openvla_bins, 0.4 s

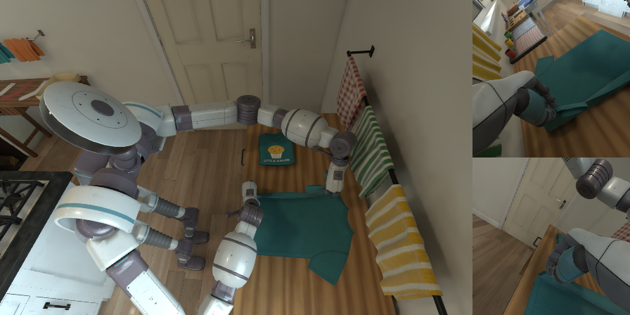R 68 184 1149, 13 29 95, 4 -96 29, 0, tips 20 55 151, 30 67 153, 5 68 153. L 415 137 1041, 13 37 92, 5 -93 36, 0, tips 21 -53 151, 32 -68 154, 6 -65 152. Base. Camera 1886, -12 -58 -81

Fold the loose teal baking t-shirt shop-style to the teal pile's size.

128 137 123 144 128 127 0 128 128 128 128 128 128 128 128 128 126 157 114 144 128 125 0 128 128 128 128 128 128 128 128 128 128 128 128
